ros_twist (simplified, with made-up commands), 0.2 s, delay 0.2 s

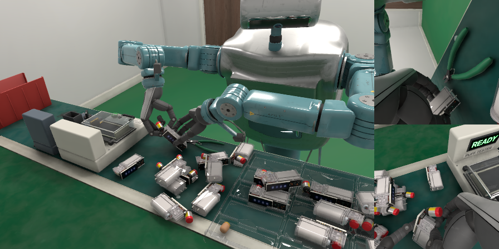R 537 -198 53, -5 70 -71, 59 -55 -59, 0, tips 18 36 106, 19 55 108, 7 44 68. L 540 -176 37, 52 -60 -61, 80 60 9, 35, tips 14 -22 124, 22 -73 125, 4 -72 125. Camera 1091 241 476, -72 -49 -50, -52 85 -9

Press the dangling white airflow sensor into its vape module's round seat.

right_twist: {linear: {x: 0.003, y: 0.005, z: -0.006}, angular: {x: 0.00, y: 0.00, z: 0.00}}
right_gripper: {position: 0.000}
right_thumb: {thumb_x: 0.000, thumb_y: 0.000, thumb_z: 0.000}
right_index: {index_x: 0.000, index_y: 0.000, index_z: 0.000}
right_middle: {middle_x: 0.000, middle_y: 0.000, middle_z: 0.000}
left_twist: {linear: {x: 0.000, y: 0.000, z: 0.000}, angular: {x: 0.00, y: 0.00, z: 0.00}}
left_gripper: {position: 0.021}
left_thumb: {thumb_x: 0.000, thumb_y: 0.000, thumb_z: 0.000}
left_index: {index_x: 0.000, index_y: 0.000, index_z: 0.000}
left_middle: {middle_x: 0.000, middle_y: 0.000, middle_z: 0.000}
